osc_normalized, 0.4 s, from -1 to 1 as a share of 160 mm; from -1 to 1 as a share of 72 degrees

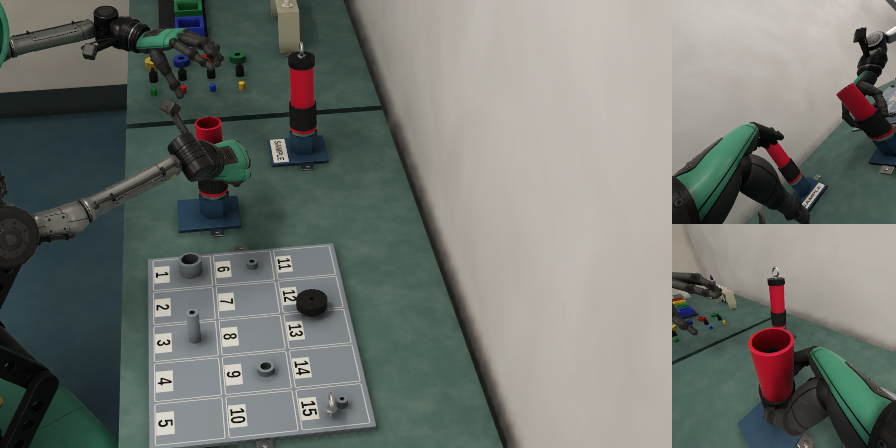R 453 -225 91, 11 61 -78, 99 -12 4, 46, tips 20 14 124, 25 76 125, 8 75 124, -10 43 56, -22 42 51. L 568 -13 158, 27 -66 -70, -26 65 -71, 96, tips 15 12 123, 21 -106 124, 4 -106 125, -12 -107 122, -28 -104 102. Base. Camera -525 -1660 1184, 54 61 -58, 75 -67 0

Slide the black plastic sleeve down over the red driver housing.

[-0.002, -0.004, -0.014, 0.001, -0.002, -0.031, 0.35, 0.000, 0.000, 0.000, 0.000, 0.000, 0.000, 0.000, 0.000, 0.000, 0.000, 0.000, 0.000, 0.000, 0.000, 0.000, 0.000, 0.000, 0.000, 0.000, 0.000, 0.000, -1.00, 0.000, 0.000, 0.000, 0.000, 0.000, 0.000, 0.000, 0.000, 0.000, 0.000, 0.000, 0.000, 0.000, 0.000, 0.000, 0.000, 0.000, 0.000]
